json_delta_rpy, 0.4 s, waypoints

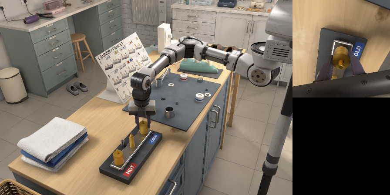R 643 332 90, 0 0 -100, -87 -50 0, 37. Base. Camera 106 1108 838, 46 -70 -54, -85 -52 -5

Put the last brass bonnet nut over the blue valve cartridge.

{"arm": {"rotation": {"roll": 0.0, "pitch": 0.0, "yaw": -1.5}, "grip": 0.43}, "base": {"forward": -0.1, "left": 0.1, "turn_left": 0.0}}
